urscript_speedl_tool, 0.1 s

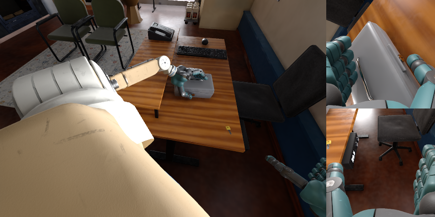R 544 578 145, 16 49 86, 98 4 -20, 156, tips 0 -96 181, 43 93 184, 14 93 184, -14 93 184, -43 93 184. L 193 576 618, 77 64 5, -47 62 -63, 113, tips 0 71 181, 43 -68 184, 14 -68 184, -14 -68 184, -43 -68 184. Camera 661, 0 79 61, 100 0 0

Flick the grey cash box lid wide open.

speedl(in_tool([0.000, 0.000, 0.000, 0.00, 0.00, 0.00]), a=5) # right
rq_move(0) # right
set_thumb([0.000, 0.000, 0.000]) # right
set_index([0.000, 0.000, 0.000]) # right
set_middle([0.000, 0.000, 0.000]) # right
set_ring([0.000, 0.000, 0.000]) # right
set_little([0.000, 0.000, 0.000]) # right
speedl(in_tool([0.000, 0.000, 0.000, 0.00, 0.00, 0.00]), a=5) # left
rq_move(90) # left
set_thumb([0.000, -0.060, 0.000]) # left
set_index([0.000, 0.060, 0.000]) # left
set_middle([0.000, 0.060, 0.000]) # left
set_ring([0.000, 0.060, 0.000]) # left
set_little([0.000, 0.060, 0.000]) # left
